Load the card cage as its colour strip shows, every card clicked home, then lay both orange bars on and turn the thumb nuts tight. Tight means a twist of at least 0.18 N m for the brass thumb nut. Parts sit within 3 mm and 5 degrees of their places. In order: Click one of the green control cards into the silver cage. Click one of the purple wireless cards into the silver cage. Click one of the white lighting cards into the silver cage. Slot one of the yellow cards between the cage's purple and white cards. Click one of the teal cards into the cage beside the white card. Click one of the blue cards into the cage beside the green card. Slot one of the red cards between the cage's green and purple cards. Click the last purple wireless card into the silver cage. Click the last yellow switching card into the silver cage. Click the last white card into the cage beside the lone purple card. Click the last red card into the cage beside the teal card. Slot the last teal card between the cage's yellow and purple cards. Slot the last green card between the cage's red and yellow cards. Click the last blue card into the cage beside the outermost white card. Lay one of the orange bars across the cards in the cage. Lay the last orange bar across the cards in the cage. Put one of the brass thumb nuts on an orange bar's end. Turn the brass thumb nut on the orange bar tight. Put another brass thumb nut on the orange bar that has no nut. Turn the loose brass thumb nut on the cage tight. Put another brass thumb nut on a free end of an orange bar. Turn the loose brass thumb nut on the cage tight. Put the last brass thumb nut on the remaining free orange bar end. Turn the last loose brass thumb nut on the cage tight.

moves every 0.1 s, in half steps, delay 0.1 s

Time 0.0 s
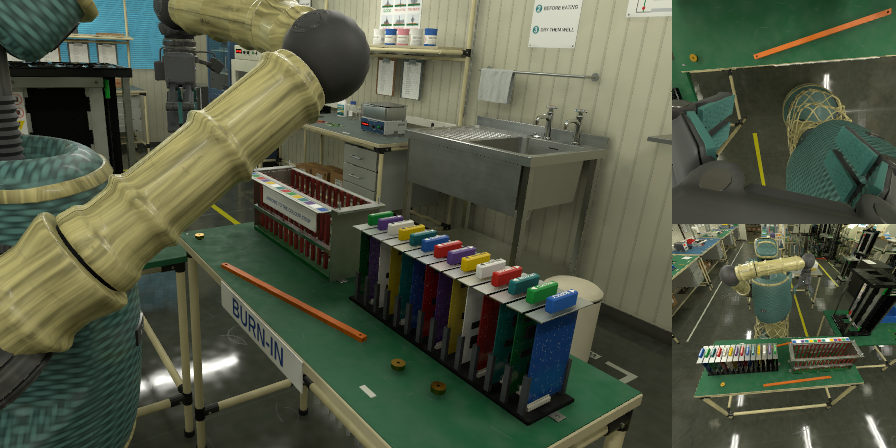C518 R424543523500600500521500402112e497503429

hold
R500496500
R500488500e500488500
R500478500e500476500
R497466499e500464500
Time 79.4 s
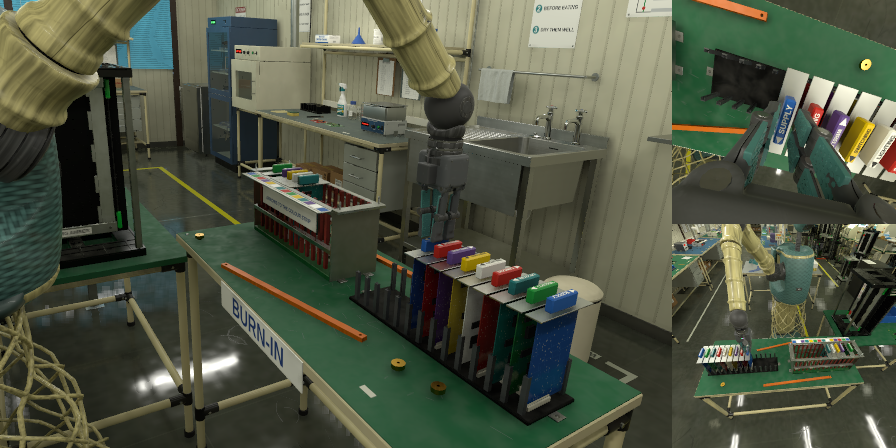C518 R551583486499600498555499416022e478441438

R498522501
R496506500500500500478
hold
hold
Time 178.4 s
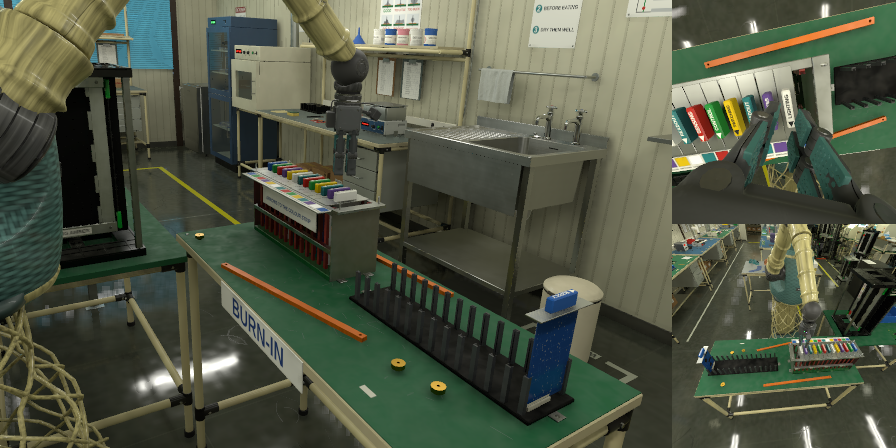C518 R510570559499600499504499400022e440433499

R570502384498566501500
R572502383498568501500
R570500384497566499500
R568500385497566499500
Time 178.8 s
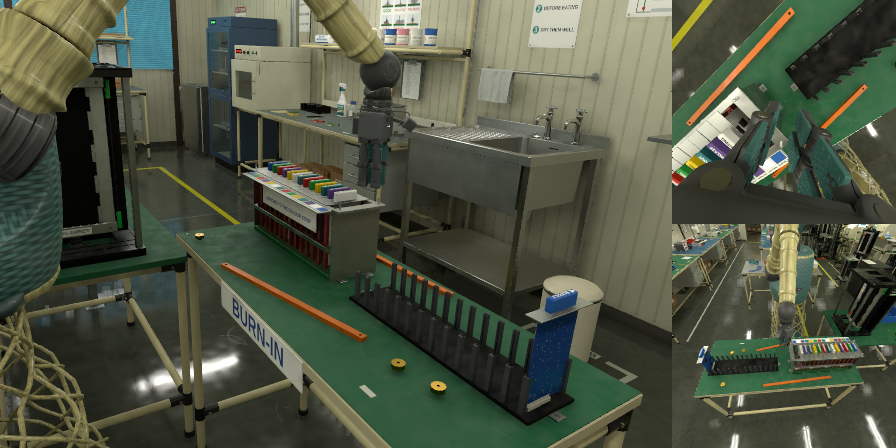C518 R523570537498600499461498408022e444432494

R568502383497566499500
R570502384499566498500
R571502386499566498500
R568500385498566501500
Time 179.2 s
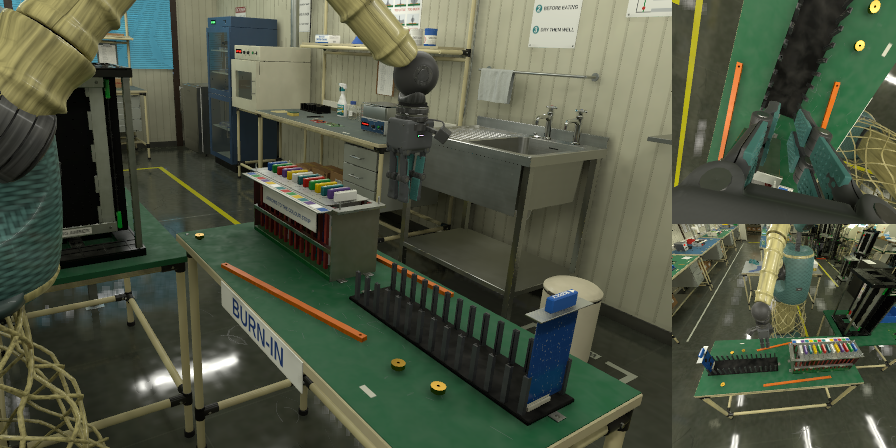C518 R540570508498600500418498443022e450434490

R568500385498564501500
R570502384497566499500
R570502384499566498500
R568502385499566498500
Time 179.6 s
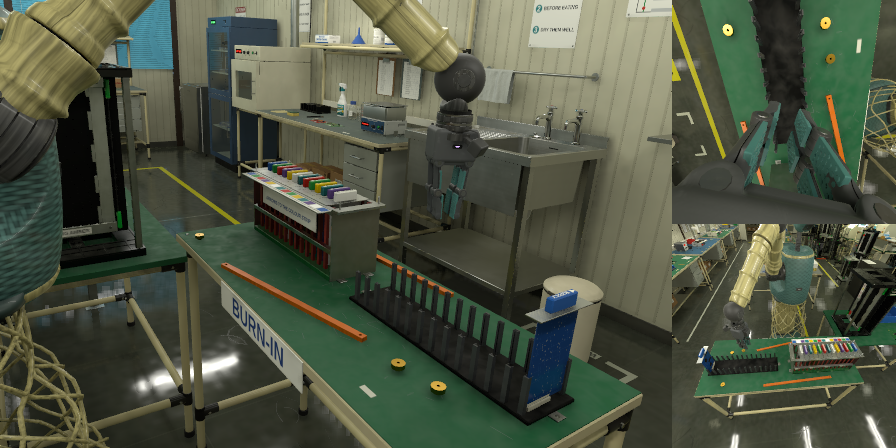C518 R555570483498600500401498490022e460439486

R568500385497566499500
R568502385497566499500
R569502387499564498500
R568502385499564498500
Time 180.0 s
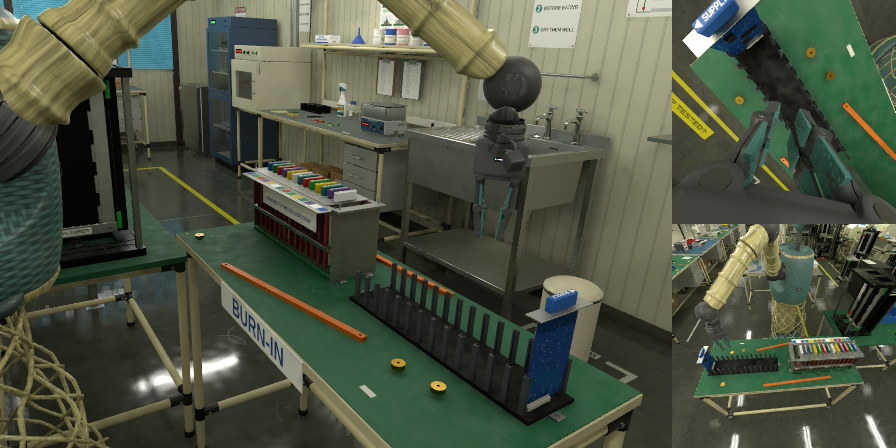C518 R570570458498600500408498539022e471447481

R565504388497562499500
R557512404497556499500
R544520427499544498500
R525522456499526496500
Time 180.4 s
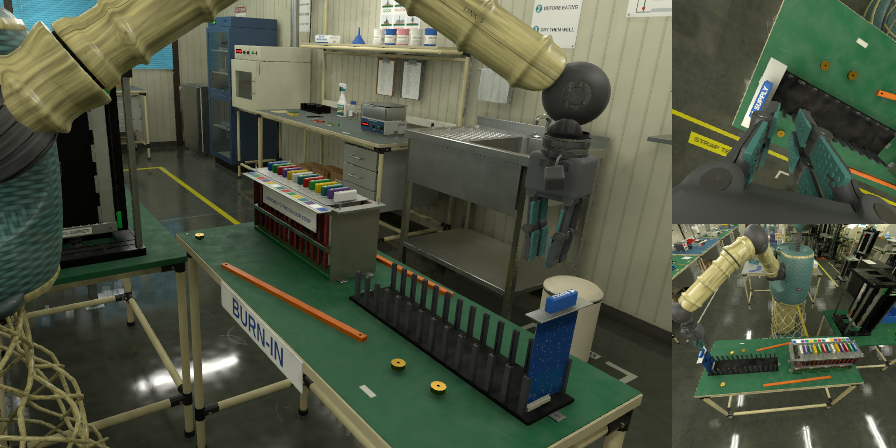C518 R584572435498600499435499576022e484458473

R511520479499512498500
R502512495499504498500
R500506500
R498502501
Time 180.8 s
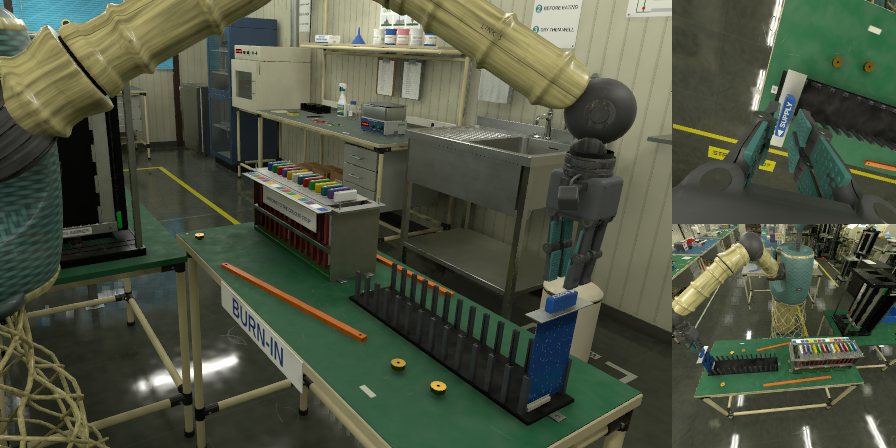C518 R588576428499600499445500584022e489464470

hold
hold
hold
R498498501500502500500
R498502501
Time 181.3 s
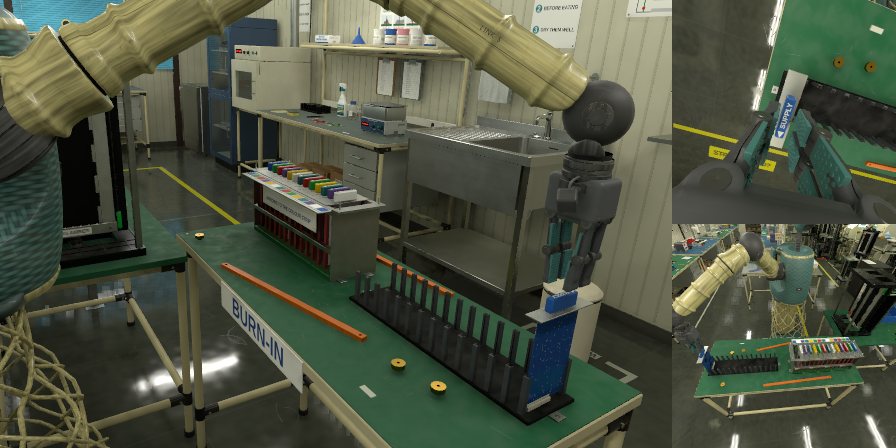C518 R588577428499600499445500584022e489464470

R499524503
R499544503
R499550503
R499540503
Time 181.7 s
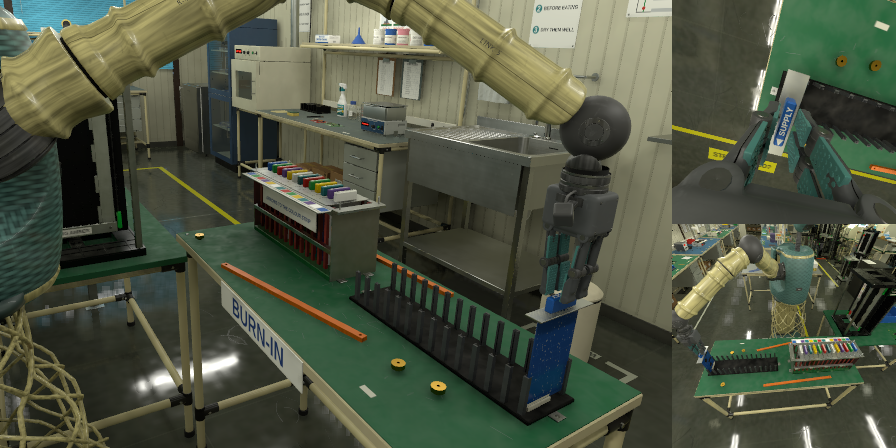C518 R588583428499600499446500584022e490466470

R498522501
R498504501500500500478
hold
hold
